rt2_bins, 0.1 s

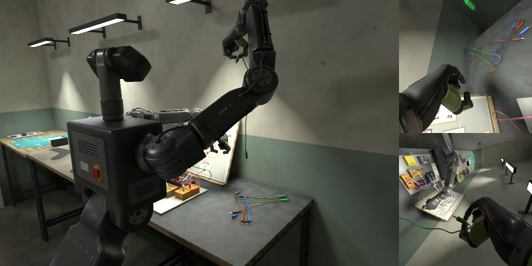R 496 -129 624, 63 12 -77, -18 98 0, 2, tips 17 33 106, 20 54 108, 7 45 63, -10 43 56, -22 42 51. L 603 49 186, 24 9 -97, -34 94 0, 12, tips 17 -28 106, 18 -67 108, 6 -43 74, -10 -40 66, -22 -39 60. Base. Camera -388 -733 564, 72 66 -21, 67 -74 -4

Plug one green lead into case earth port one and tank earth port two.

0 128 128 128 128 128 128 255 128 128 128 128 128 128 128 128 128 128 128 128 128 128 128 128 128 128 128 128 128 222 128 128 128 128 128 128 128 128 128 128 128 128 128 128 128 128 128 128
